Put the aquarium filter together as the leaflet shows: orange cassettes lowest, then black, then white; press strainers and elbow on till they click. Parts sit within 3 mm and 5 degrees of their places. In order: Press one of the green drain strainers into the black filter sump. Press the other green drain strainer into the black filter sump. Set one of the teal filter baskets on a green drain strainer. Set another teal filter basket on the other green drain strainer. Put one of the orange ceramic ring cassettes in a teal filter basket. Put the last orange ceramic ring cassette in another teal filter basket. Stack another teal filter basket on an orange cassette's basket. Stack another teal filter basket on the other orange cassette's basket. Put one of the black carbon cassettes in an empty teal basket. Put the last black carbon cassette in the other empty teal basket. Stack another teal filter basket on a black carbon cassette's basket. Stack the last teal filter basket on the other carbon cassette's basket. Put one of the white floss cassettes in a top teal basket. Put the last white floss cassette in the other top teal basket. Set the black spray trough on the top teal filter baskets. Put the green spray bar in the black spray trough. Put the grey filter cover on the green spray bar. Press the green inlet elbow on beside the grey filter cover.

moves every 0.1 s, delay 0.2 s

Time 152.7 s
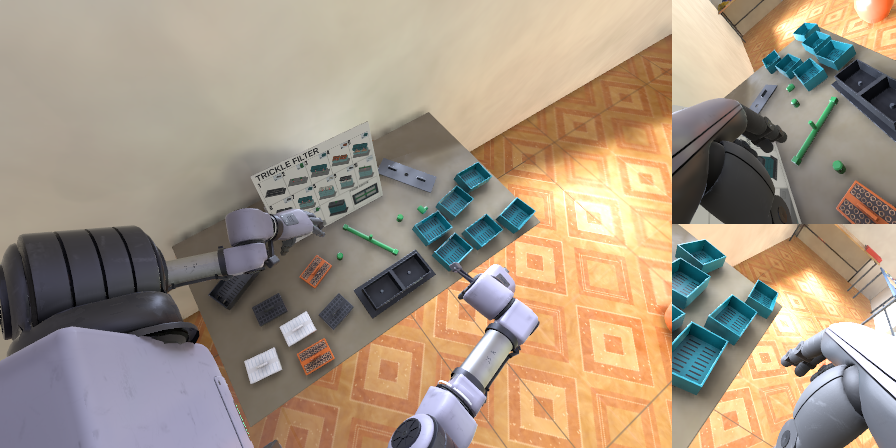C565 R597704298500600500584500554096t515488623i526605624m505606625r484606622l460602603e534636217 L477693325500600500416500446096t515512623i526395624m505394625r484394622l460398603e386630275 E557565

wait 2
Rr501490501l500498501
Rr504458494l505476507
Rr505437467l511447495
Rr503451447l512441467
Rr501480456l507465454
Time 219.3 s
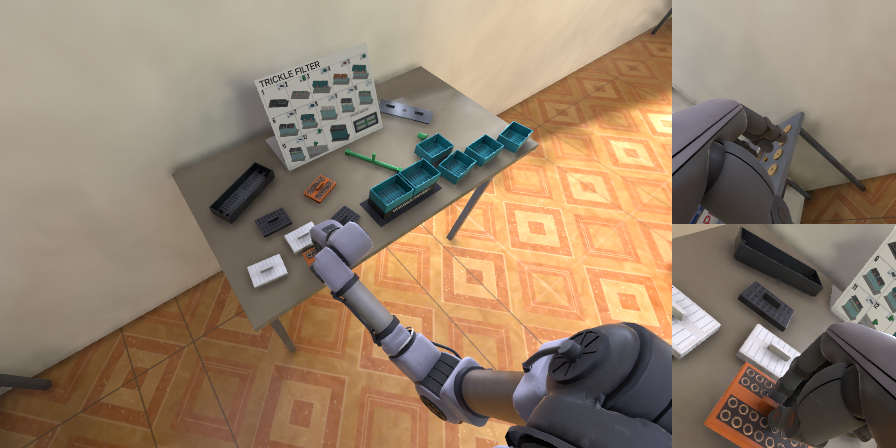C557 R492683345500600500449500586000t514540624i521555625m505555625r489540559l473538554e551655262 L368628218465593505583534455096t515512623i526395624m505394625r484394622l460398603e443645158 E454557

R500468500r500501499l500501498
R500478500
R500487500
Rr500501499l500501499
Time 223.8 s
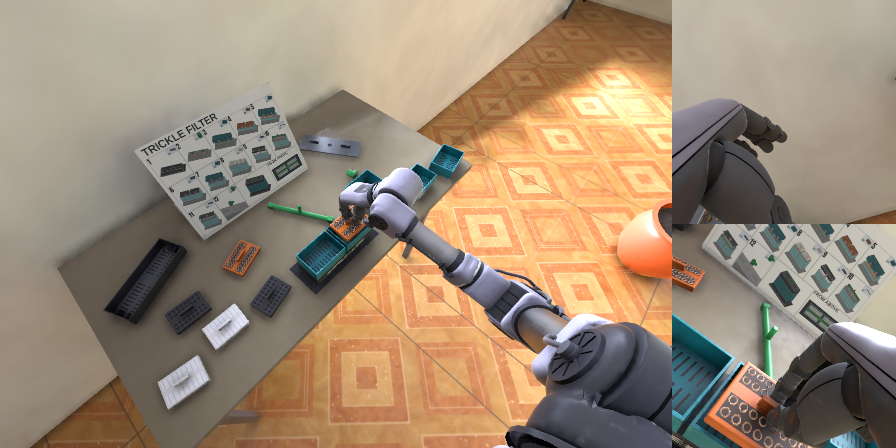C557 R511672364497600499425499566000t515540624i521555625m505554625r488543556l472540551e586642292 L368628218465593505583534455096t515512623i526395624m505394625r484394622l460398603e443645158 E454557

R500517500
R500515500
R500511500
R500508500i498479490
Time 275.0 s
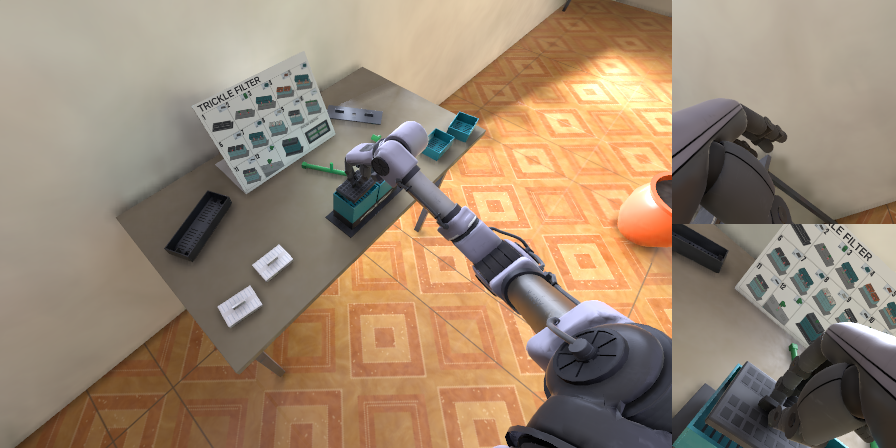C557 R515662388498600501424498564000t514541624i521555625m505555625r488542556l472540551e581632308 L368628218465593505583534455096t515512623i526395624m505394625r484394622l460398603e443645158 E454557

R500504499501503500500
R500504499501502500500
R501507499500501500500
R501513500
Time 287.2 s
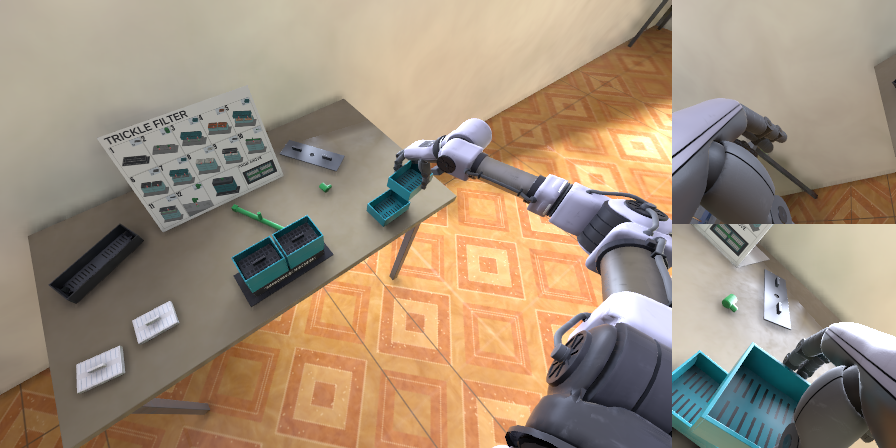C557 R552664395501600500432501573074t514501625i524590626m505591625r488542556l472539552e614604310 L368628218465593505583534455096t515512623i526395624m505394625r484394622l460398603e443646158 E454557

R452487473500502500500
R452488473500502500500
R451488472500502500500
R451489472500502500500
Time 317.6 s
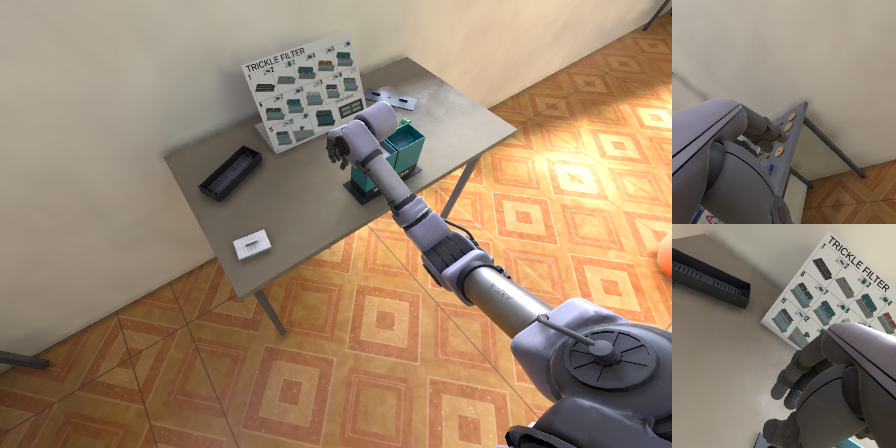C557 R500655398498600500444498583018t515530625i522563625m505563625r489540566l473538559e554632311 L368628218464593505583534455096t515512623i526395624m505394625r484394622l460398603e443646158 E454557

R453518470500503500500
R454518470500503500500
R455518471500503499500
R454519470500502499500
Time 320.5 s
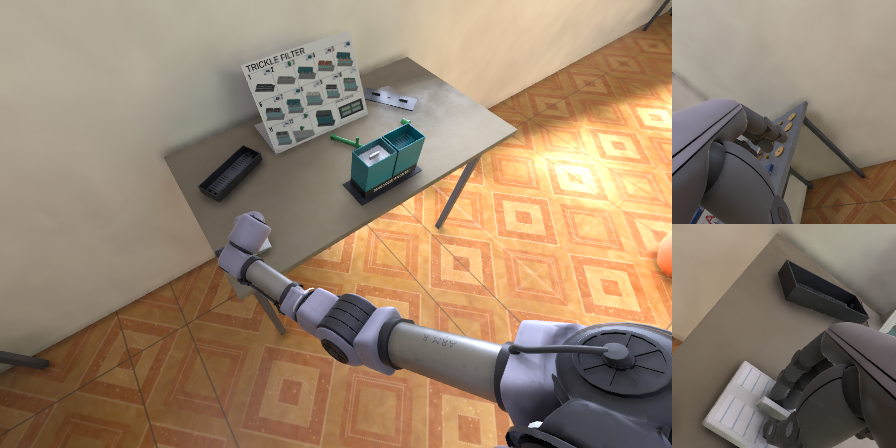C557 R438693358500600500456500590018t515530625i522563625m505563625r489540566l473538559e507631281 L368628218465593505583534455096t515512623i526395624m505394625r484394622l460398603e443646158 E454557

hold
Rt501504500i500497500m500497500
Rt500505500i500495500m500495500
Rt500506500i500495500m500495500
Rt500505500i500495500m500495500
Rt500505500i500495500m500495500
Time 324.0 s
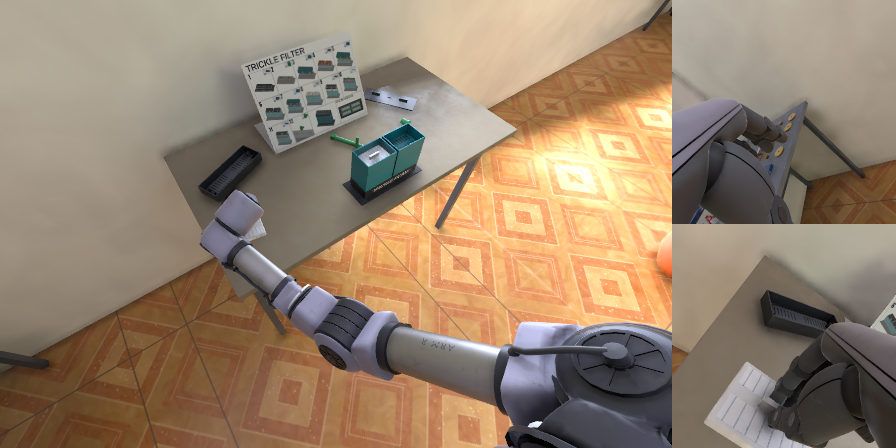C557 R438674358500600500456500590000t514540624i521555625m505555625r488543556l472540550e506631279 L369628218465593505583534455096t515512623i526395624m505394625r484394622l460398603e443645158 E454557

B541517474
B549520469
B555522466
B560524464
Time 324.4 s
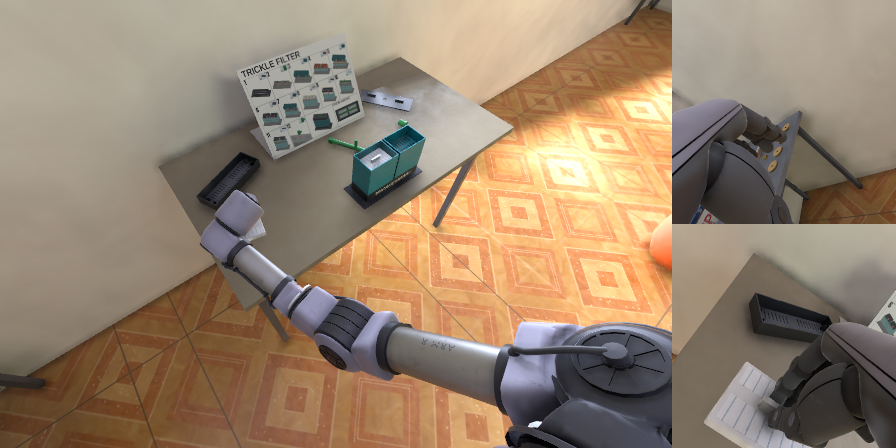C557 R438674357500600500456500590000t514540624i521555625m505554625r488543556l472540550e506631279 L368628218465593505583534455096t515512623i526395624m505394625r484394622l460398603e443645158 E454557

B563525462
B565526460
B566526459
B565526460
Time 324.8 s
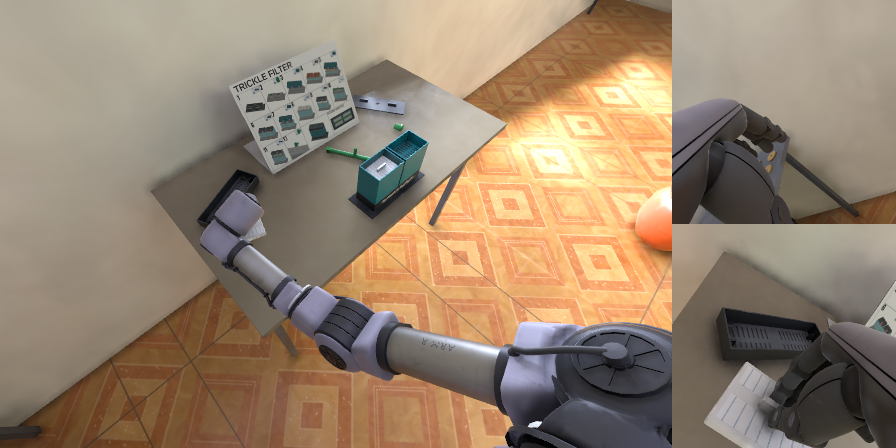C557 R438673358500600500456500590000t514540624i521555625m505555625r488543556l472540550e506631278 L368628218464593505583534455096t515512623i526395624m505394625r484394622l460398603e443646158 E454557

B562525462
B558523464
B552521467
B545518472
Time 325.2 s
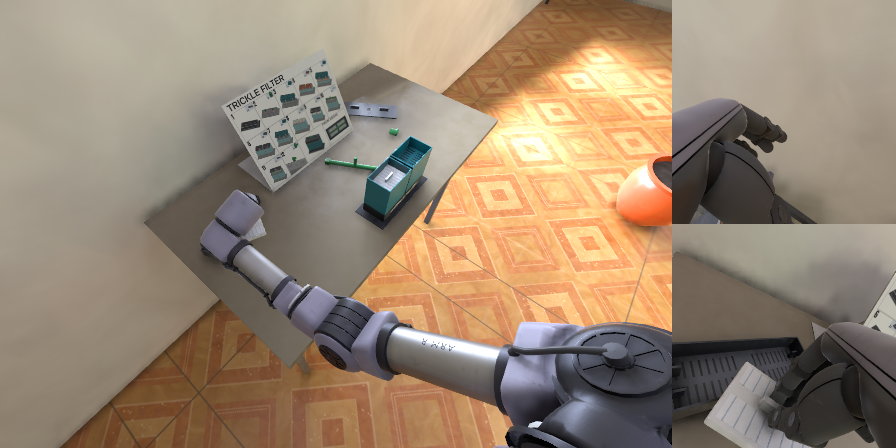C557 R438673358500600500456500590000t514540624i521555625m505554625r488543556l472540550e506631278 L368628218465593505583534455096t515512623i526395624m505394625r484394622l460398603e443646158 E454557

B537515477
B528512483
R502501499 B519509488
B509504494
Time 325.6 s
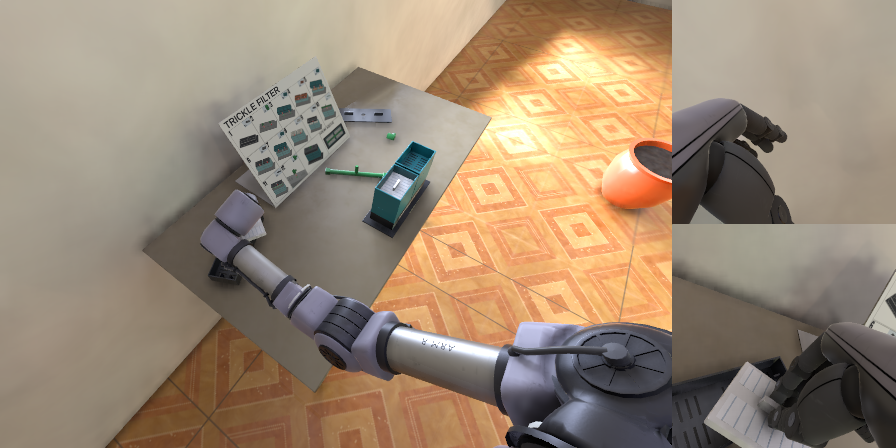C557 R438673358500600500456500590000t514540624i521555625m505555625r488543556l472540550e506631278 L368627218464593505583534455096t515512623i526395624m505394625r484394622l460398603e443646158 E454557

hold
hold
hold
hold
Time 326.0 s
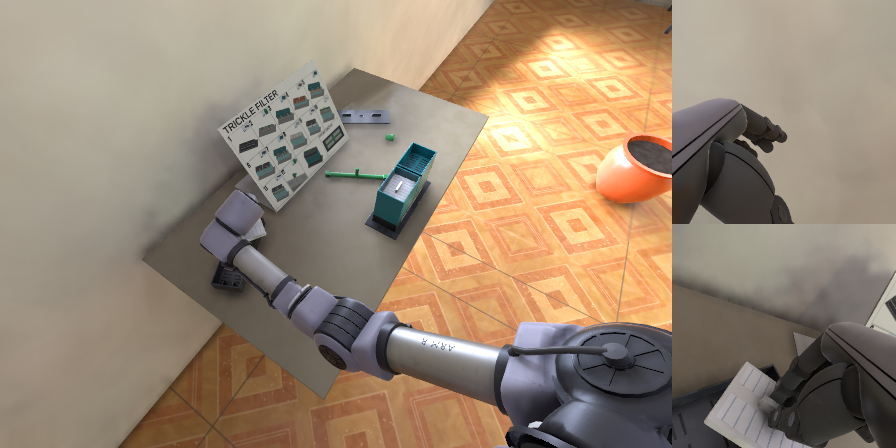C557 R438673358500600500456500590000t514540624i521555625m505554625r488543556l472540550e506631278 L368628218465593505583534455096t515512623i526395624m505394625r484394622l460398603e443646158 E454557

hold
hold
R507498503
R515495507500499500500
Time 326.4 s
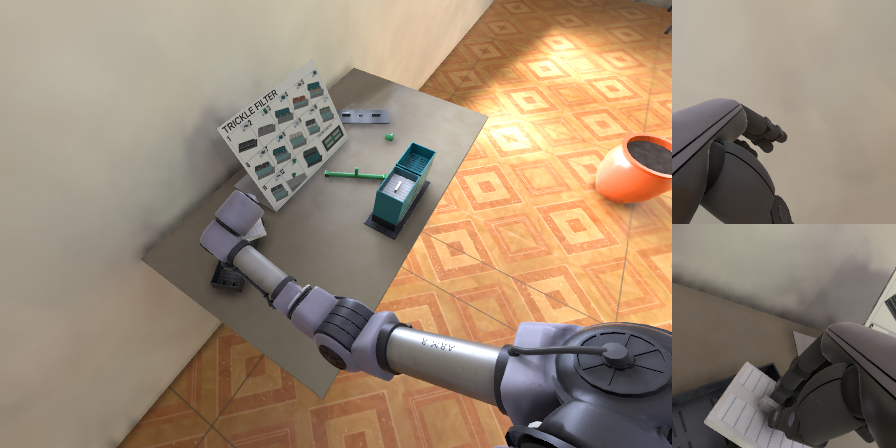C557 R438673358500600500456500590000t514540624i521555625m505554625r488543556l472540550e506631278 L368628218464593505583534455096t515512623i526395624m505394625r484394622l460398603e443645158 E454557

R527492512500497500500
R537490516500496500500
R545487519500495500500
R549485521500494500500
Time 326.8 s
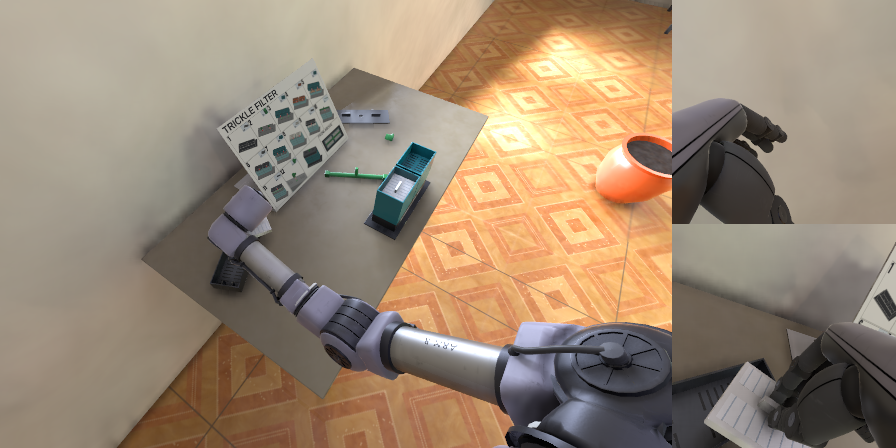C557 R444672360500600500455500589000t514540624i521555625m505554625r488543556l472540550e509634279 L368628218465593505583534455096t515512623i526395624m505394625r484394622l460398603e443645158 E454557

R552484523500493500500
R551485522499492500500
R551485522499492500500
R551485522500493500500
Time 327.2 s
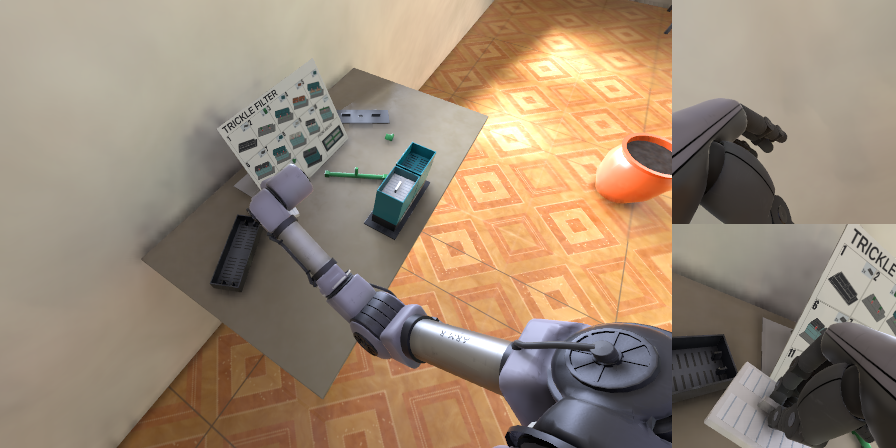C557 R464666369500600501448499585000t514540624i521555625m505554625r488543556l472540550e523640286 L368628218465593505583534455096t515512623i526395624m505394625r484394622l460398603e443645158 E454557

R551485522500493500500
R552485523500493500500
R552485523499493500500
R552485523499493501500
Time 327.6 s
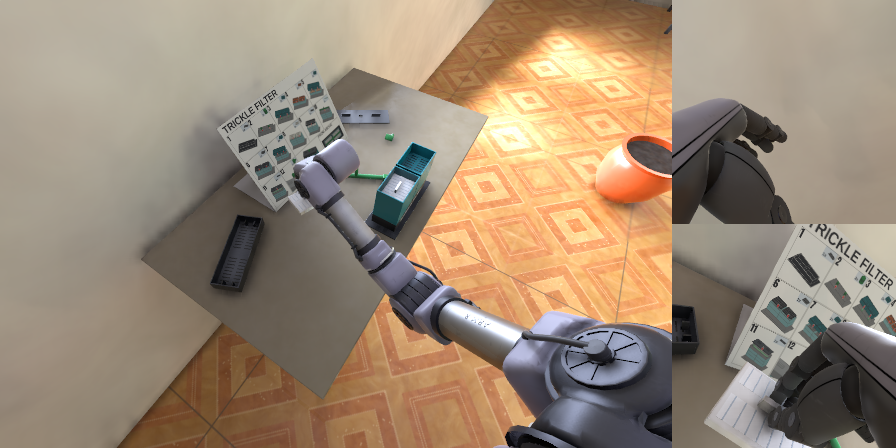C557 R485660378499600501438499579000t514540624i521555625m505554625r488543556l472540550e543641297 L368628218465593505583534455096t515512623i526395624m505394625r484394622l460398603e443645158 E454557

R551486522500493501500
R552486522500493501500
R552487522500493500500t507534482
R552487523500493500500
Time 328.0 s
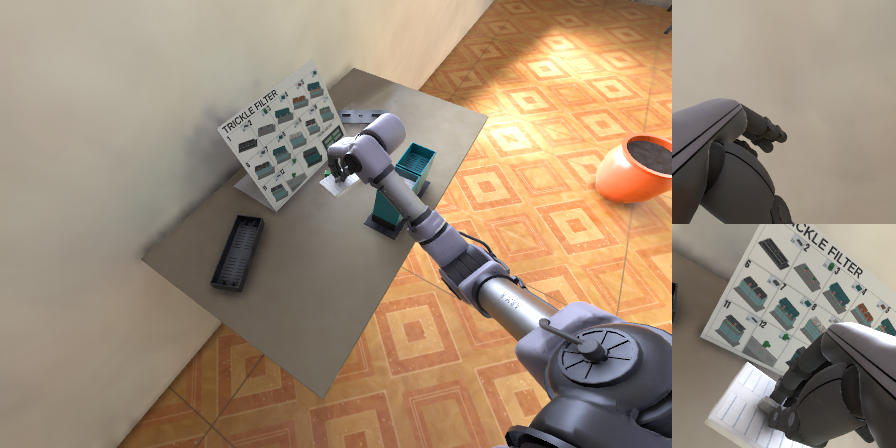C557 R506654387499600500431499572000t514540624i521555625m505554625r488543556l472540550e568634309 L368628218465593505583534455096t515512623i526395624m505394625r484394622l460398603e443645158 E454557

R552488523500493501500
R552489523500493501500
R553490523500493501500
R551492522500493501500
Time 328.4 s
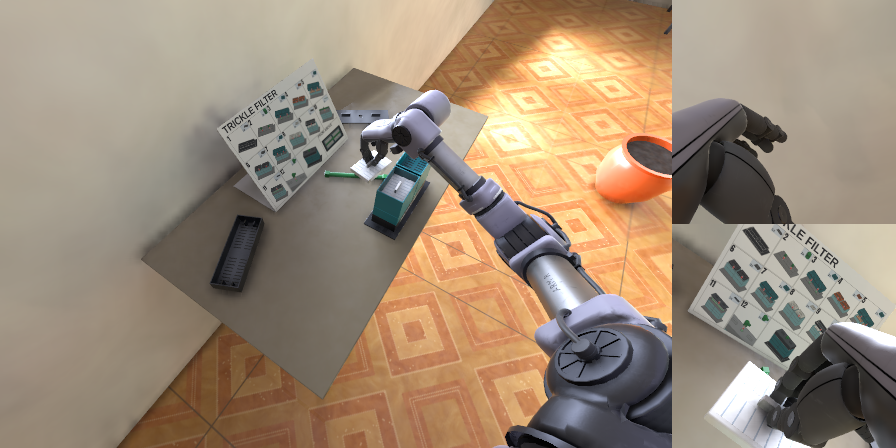C557 R528648397499600500423499564000t515540624i521555625m505554625r488543556l472540550e591619316 L368628218465593505583534455096t515512623i526395624m505394625r484394622l460398603e443645157 E454557

R547496521500494500500
R543502519500494500500
R533509514
R523514509500498500500
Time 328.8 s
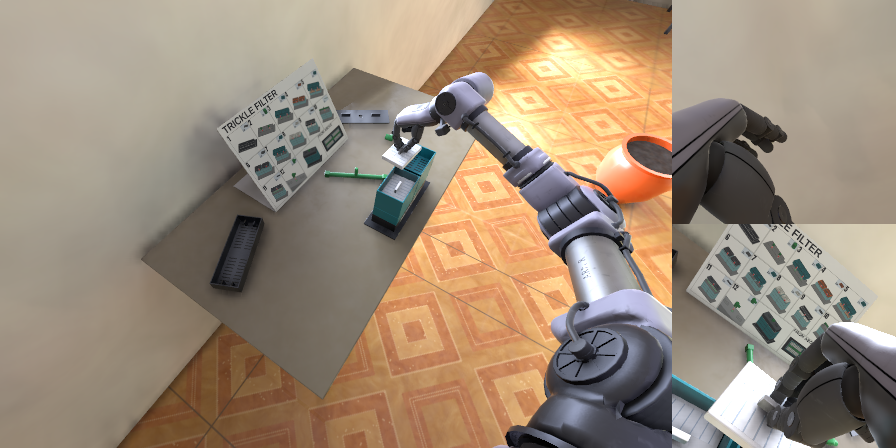C557 R546645405498600500418498557000t516540624i521555625m505554625r488543556l472540550e602605319 L368628218465593505583534455096t515512623i526395624m505394625r484394622l460398603e443645158 E454557

R512515505
R505513502500499500500
R501507501t505534482m500484491
hold
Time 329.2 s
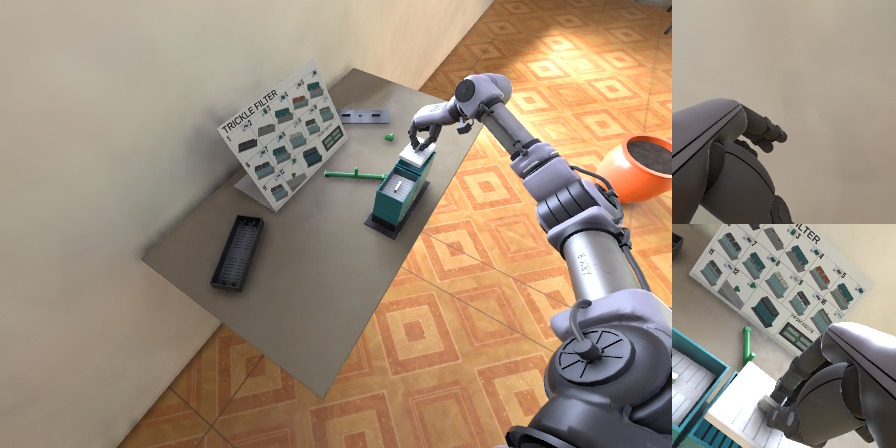C557 R559649410498600500415498553000t516540624i521555625m505554625r488543556l472540550e600604321 L368628218465593505583534455096t515512623i526395624m505394625r484394622l460398603e443645158 E454557

hold
R500501500500498500500
R500503500500496500500
R500504501499496500500
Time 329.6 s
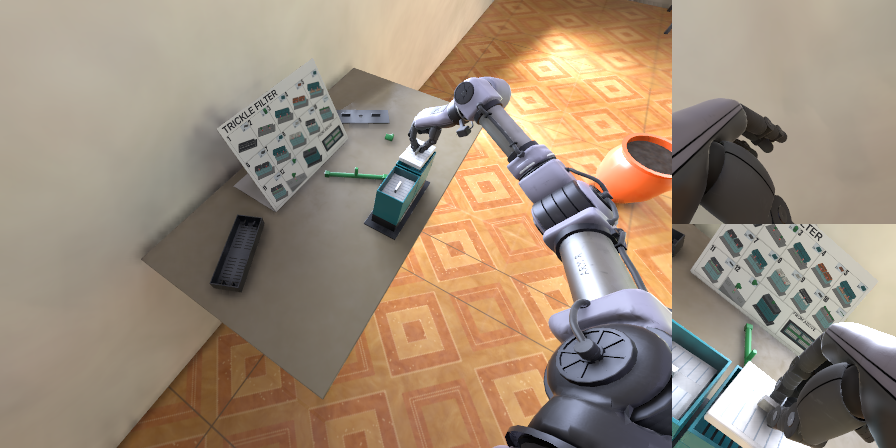C557 R560652411498600500415498552000t515540624i521555625m505554625r488543556l472540550e599605321 L368628218465593505583534455096t515512623i526395624m505394625r484394622l460398603e443645158 E454557

R500503501499496500500
R500503501
R500504500500498500500
R500510500
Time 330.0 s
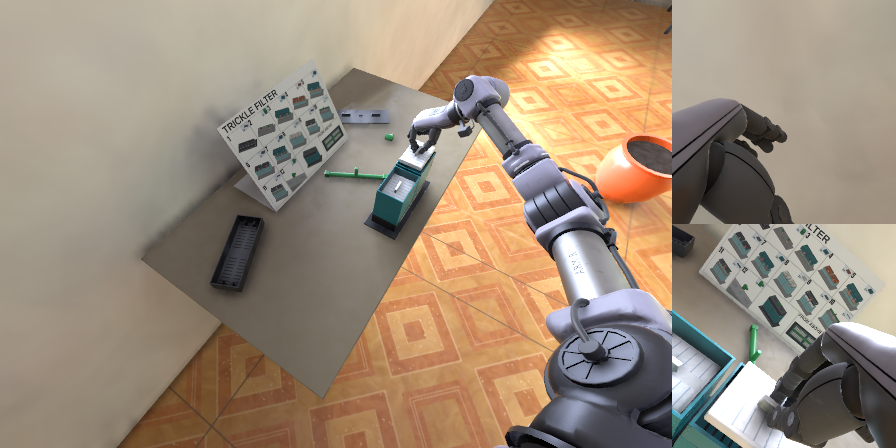C557 R560653411497600499412498548000t515540624i521555625m505554625r488543556l472540550e596606322 L368628218465593505583534455096t515512623i526395624m505394625r484394622l460398603e443646158 E454557

R500515500
R500518500
R500516500
R500512500
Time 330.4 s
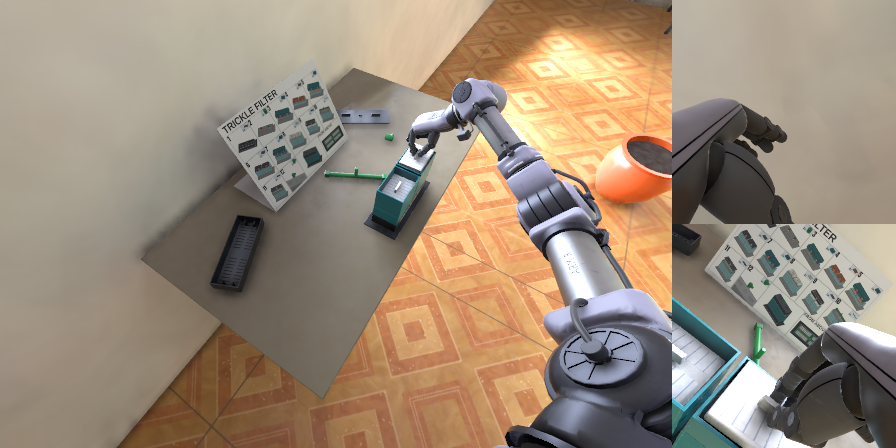C557 R560657411497600499411498546000t515540624i521555625m505554625r488543556l472540550e594607322 L368628218465593505583534455096t515512623i526395624m505394625r484394622l460398603e443646158 E454557

R500508500
R500506500
R500504499
R500502500
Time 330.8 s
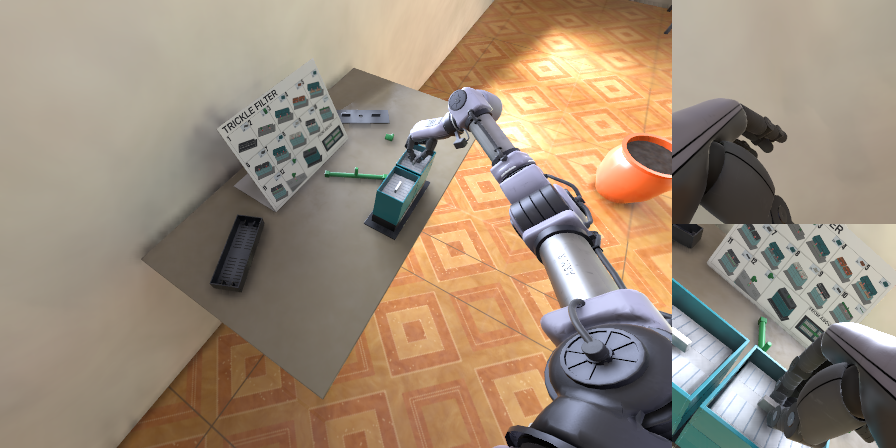C557 R560662411497600499411498546000t515540624i521555625m505554625r488543556l472540550e591609322 L368628218465593505583534455096t515512623i526395624m505394625r484394622l460398603e443646158 E454557

R501501500
hold
hold
Rt503527488i499484493m500488493
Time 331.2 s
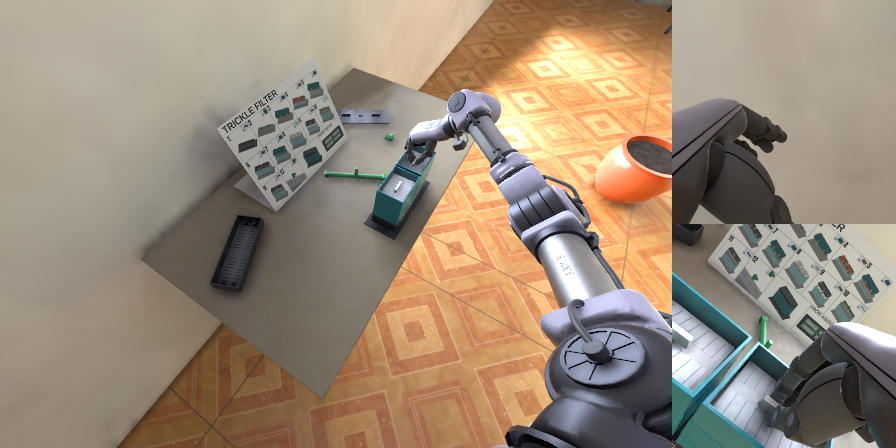C557 R560663411497600499411498546000t515540624i521555625m505554625r488543556l472540550e591609322 L368628218465593505583534455096t515512623i526395624m505394625r484394622l460398603e443646158 E454557

R500500500t501509497i500495498m500496498
Rt500499500i500501500m500501500
R500499499
Ri500501500
R500498500t500500499m500501500
R500497501t500498500i500503500m500503500
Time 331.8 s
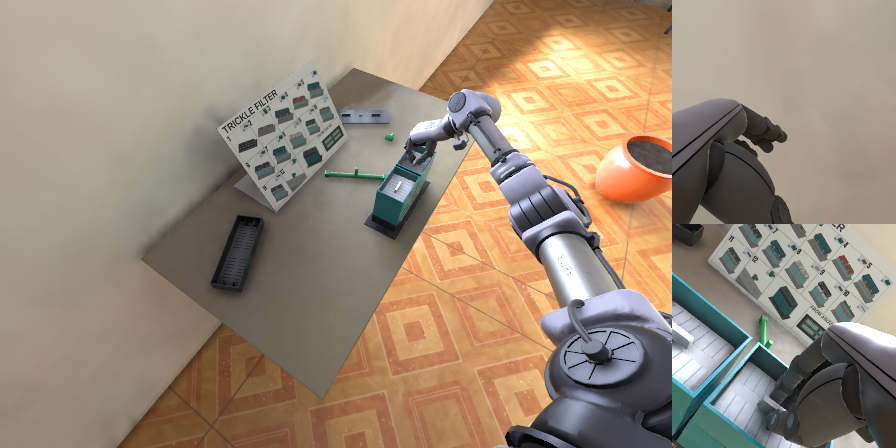C557 R560663410497600499411498546004t515537625i521557626m505556626r488543556l472540550e591609322 L368628218465593505583534455096t515512623i526395624m505394625r484394622l460398603e443645158 E454557

R500496501t500494500i501506500m500507500r500499503l500499503
R500491500t500493500m500507500r500499505l501498505
R500486499t500495500m500504500r500499505l501498506
R500484500t500498500r500499506l500499505
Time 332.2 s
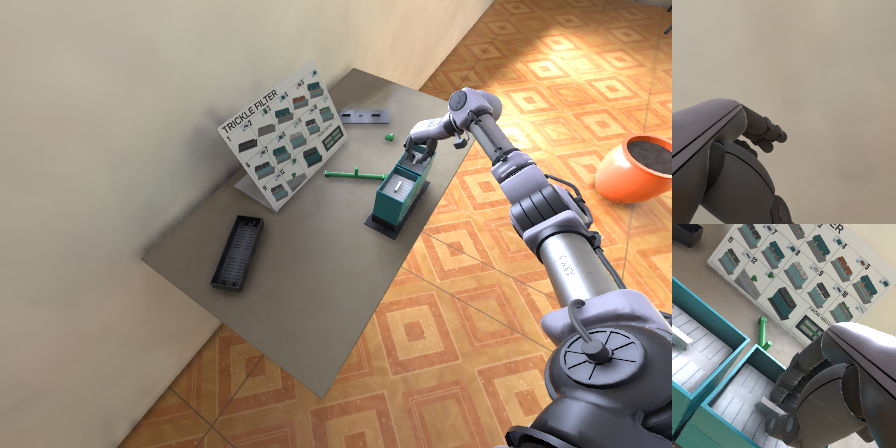C557 R560662411497600499411498546012t515534624i522561626m505561625r488542557l472539552e592609322 L368628218465593505583534455096t515512623i526395624m505394625r484394622l460398603e443645158 E454557

R500485500r500499505
R500490500r500499504l500500502
R500496500
hold
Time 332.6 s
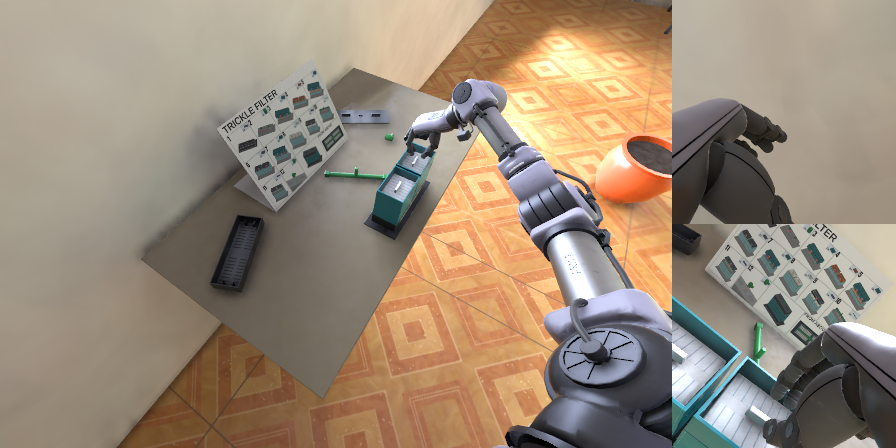C557 R560655411498600499411498546018t515530624i522563626m505563626r489541565l473538558e594607322 L368628218465593505583534455096t515512623i526395624m505394625r484394622l460398603e443645158 E454557

Rl500500501
R500499500t500499500i500501500m500501500
R498493499t500495500i500505500m500505500
R494486497t500492500i501508500m500508500
R481482491500499500500t500490500i501510500m500510500
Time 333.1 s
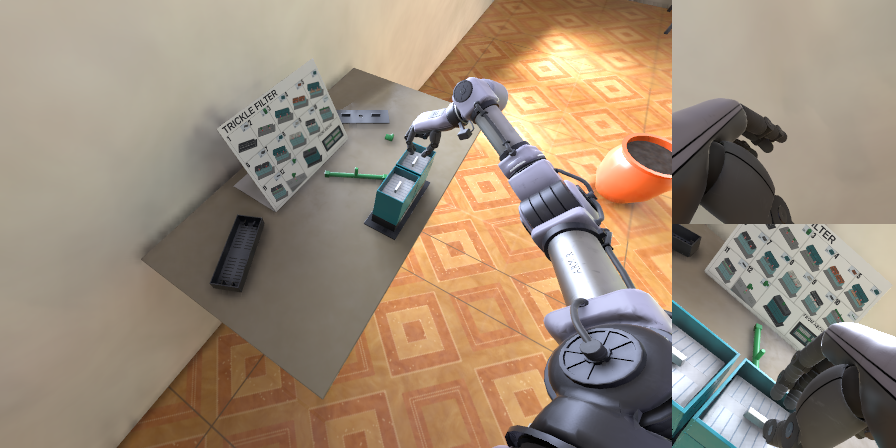C557 R560655411497600499411498546018t515530624i522563626m505563626r489540566l473538560e595606322 L368628218465593505583534455096t515512623i526395624m505394625r484394622l460398603e443645158 E454557

R468483485500498500500t500489500i501510500m500511500
R457491479500497500500t500489500i501511500m500511500
R450498477500497500500t500489500i501511500m500511500
R447502476500496500500t500489500i501511500m500510500
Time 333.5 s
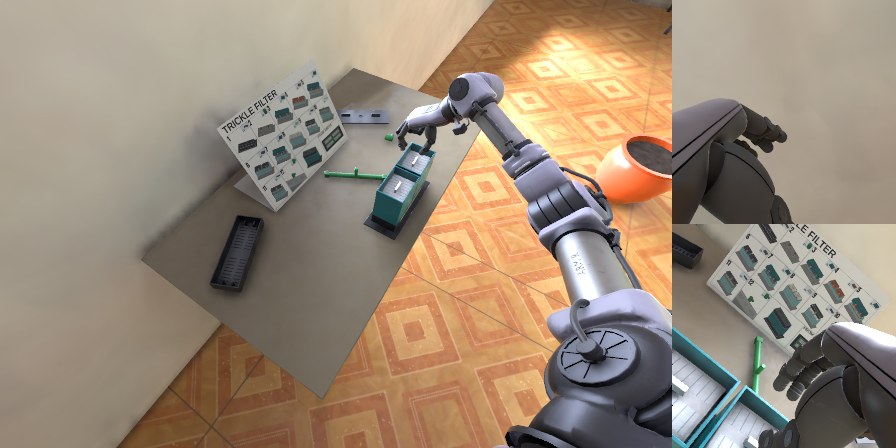C557 R552648407498600499411498545041t515519624i523575626m505575626r489540566l473538560e598606321 L368628218465593505583534455096t515512623i526395624m505394625r484394622l460398603e443646158 E454557

R447504475500496500500t500489500i501510500m500510500
R447507475500496500500t500489500i501510500m500511500
R446508475500496500500t500489500i501510500m500511500
R446509476500496500500t500490500i501508500m500510500
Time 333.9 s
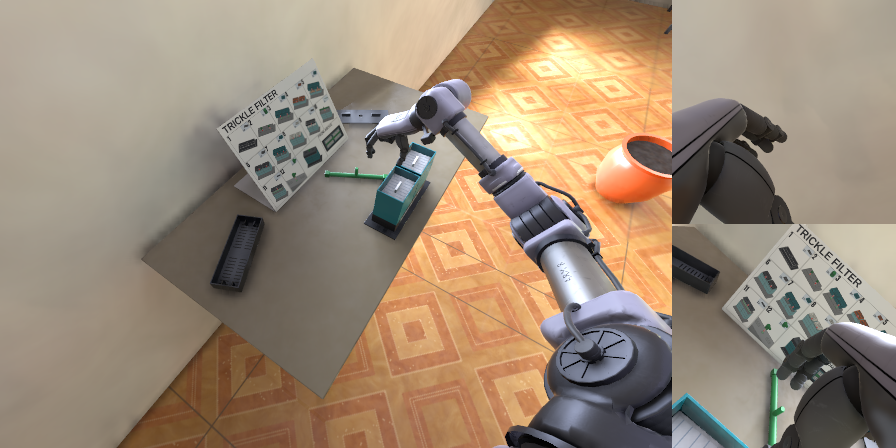C557 R534648399498600499409499541065t515507625i524587626m505587626r489540566l473538560e592614319 L368628218464593505583534455096t515512623i526395624m505394625r484394622l460398603e443646158 E454557

R447509476500496500500i501505500
R448509476500496500500
R447510475500496500500
R448511476500496500500
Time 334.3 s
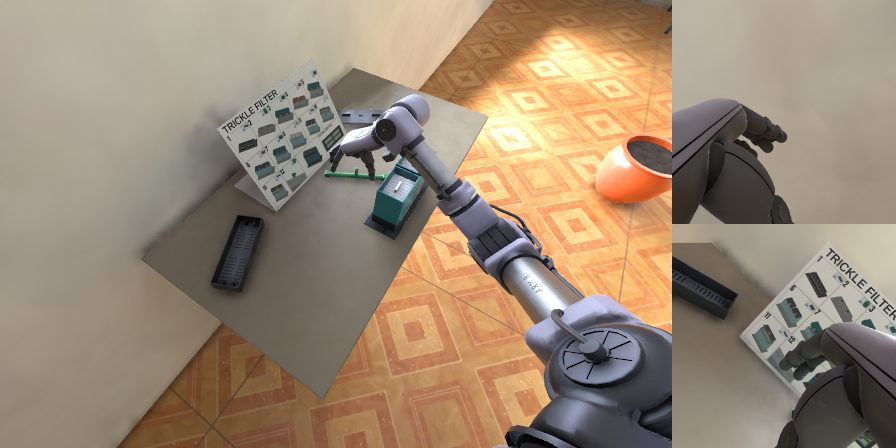C557 R509652387499600499406499535094t515492624i525601626m505601626r489540566l473538560e575627315 L368628218464593505583534455096t515512623i526395624m505394625r484394622l460398603e443646158 E454557

R447512475500496500500
R447512476500496500500
R448513476500496499500
R449513476501497499500
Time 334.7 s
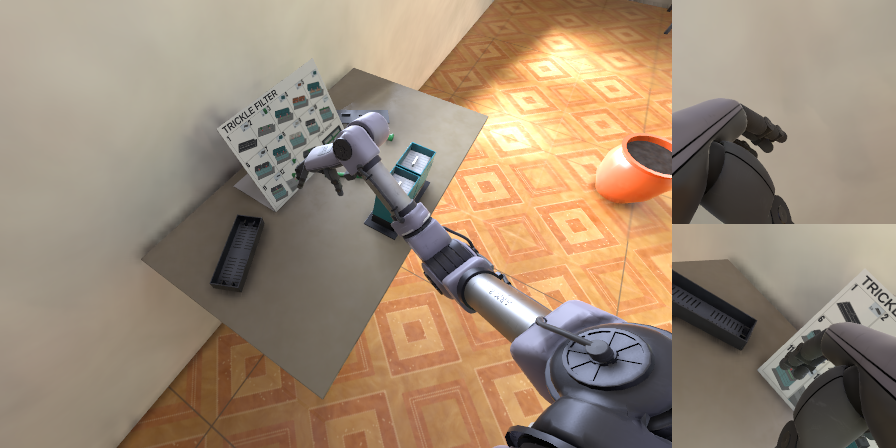C557 R487656377498600499404499530095t515491624i525601626m505602626r489540566l473538560e554635308 L368628218464593505583534455096t515512623i526395624m505394625r484394622l460398603e443646158 E454557

R449513476501497500500
R449514476500496500500
R448515476500496500500
R449517477501496500500
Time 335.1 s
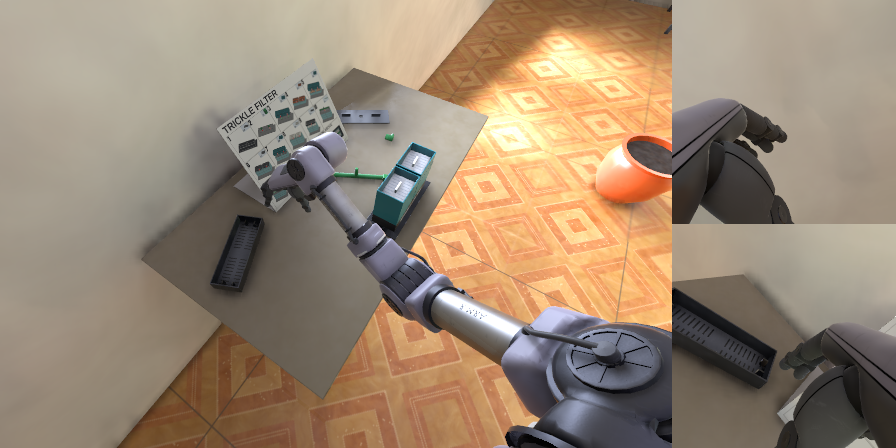C557 R468661368499600500403499526095t515491624i525601626m505602626r489540566l473538560e533637299 L368628218464593505583534455096t515512623i526395624m505394625r484394622l460398603e443646158 E454557

R452519477501496500500
R456521479501497500500
R461523482500497500500
R471523487
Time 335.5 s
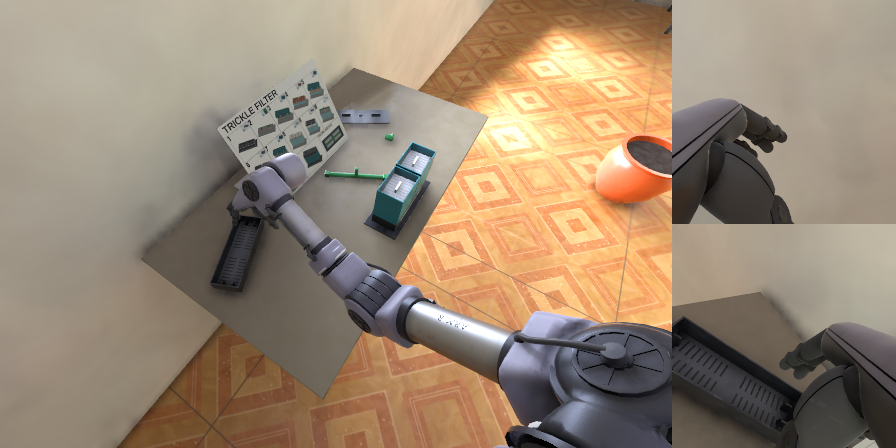C557 R445669357500600499402500519095t515491624i525601626m505602626r489540566l473538560e517633292 L368628218464593505583534455096t515512623i526395624m505394625r484394622l460398603e443646158 E454557

R481523491501499500500
R491519495
R497515498
R499508501
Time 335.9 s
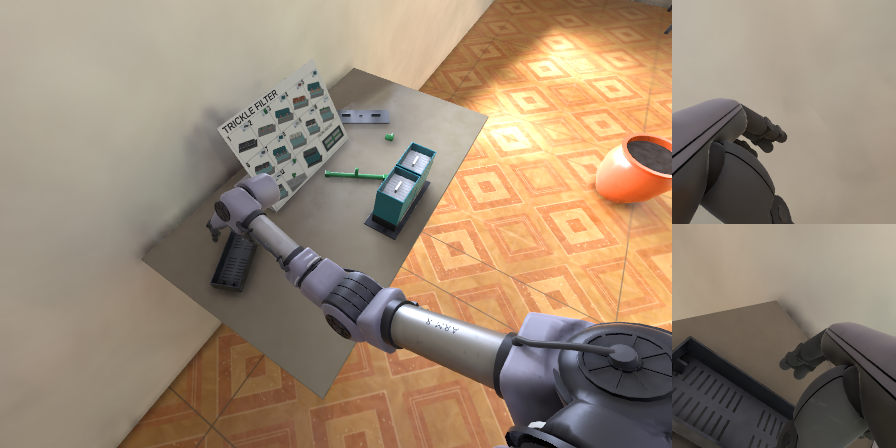C557 R432677351500600499401500516095t515492624i525601626m505602626r489540566l473538560e508628289 L368628218464593505583534455096t515512623i526395624m505394625r484394622l460398603e443646158 E454557

hold
hold
hold
R501508500t500502500i500501499m500499499
